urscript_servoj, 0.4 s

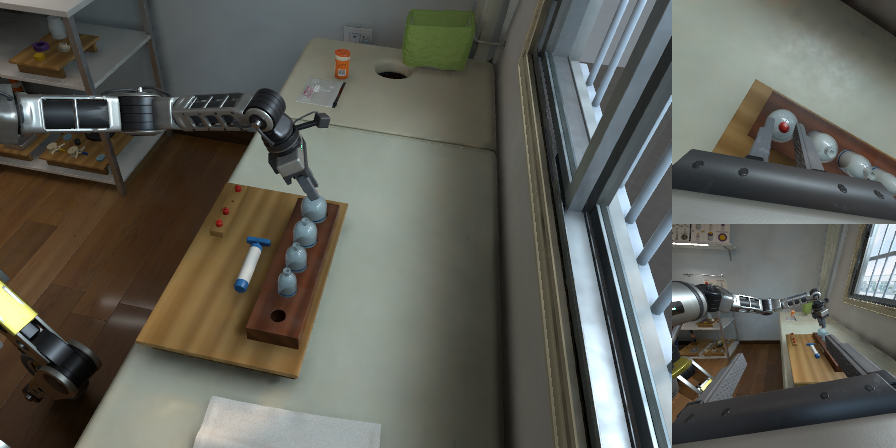R joints 42 26 -10 98 -61 87 -60, 423 -90 981, -17 98 -7, 95 18 25, 110. L joints 63 53 -38 63 -130 85 27, 577 528 813, 37 21 -90, 51 -86 0, 27. Torso joints 242. Base. Camera 942 -212 1510, -28 66 -69, 90 43 5
servoj([0.7338, 0.4474, -0.1740, 1.7078, -1.0698, 1.5263, -1.0535]) # right
rq_move(0) # right
servoj([1.0936, 0.9310, -0.6555, 1.0984, -2.2776, 1.4835, 0.4666]) # left
rq_move(192) # left
set_torso([0.242])
set_base([0.000, 0.000, 0.0000])

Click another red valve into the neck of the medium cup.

servoj([0.7333, 0.4475, -0.1738, 1.7088, -1.0699, 1.5260, -1.0532]) # right
servoj([0.9447, 1.1028, -0.5958, 1.3954, -2.1876, 1.5444, 0.6212]) # left
